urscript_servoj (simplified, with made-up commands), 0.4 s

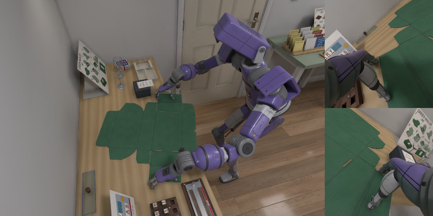R joints 48 42 -22 115 23 -89 49, 505 -263 819, -6 2 -100, 95 -31 -7, 96, tips 15 -12 123, 21 96 127, 4 106 125, -13 107 122. L joints 77 31 -22 58 43 -65 -9, 672 334 817, -5 1 -100, -99 14 5, 96, tips 15 12 123, 21 -106 124, 3 -107 125, -13 -107 122. Torso joints 394. Base. Camera 781 787 1820, -17 -68 -71, -97 26 -2
right: servoj([0.8366, 0.7268, -0.3926, 2.0059, 0.4009, -1.5570, 0.8513])
right: rq_move(0)
right: set_thumb([0.015, -0.012, 0.123])
right: set_index([0.021, 0.096, 0.127])
right: set_middle([0.004, 0.106, 0.125])
right: set_ring([-0.013, 0.107, 0.122])
left: servoj([1.3427, 0.5429, -0.3918, 1.0063, 0.7453, -1.1405, -0.1572])
left: rq_move(0)
left: set_thumb([0.015, 0.012, 0.123])
left: set_index([0.021, -0.106, 0.124])
left: set_middle([0.003, -0.107, 0.125])
left: set_ring([-0.013, -0.107, 0.122])
set_torso([0.394])
set_base([0.000, 0.000, 0.0000])

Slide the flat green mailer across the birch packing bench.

right: servoj([0.8289, 0.7370, -0.3821, 1.9948, 0.4122, -1.5500, 0.8430])
right: set_index([0.020, 0.096, 0.126])
left: servoj([1.3368, 0.5364, -0.3969, 1.0217, 0.7374, -1.1510, -0.1391])
left: set_middle([0.005, -0.105, 0.126])
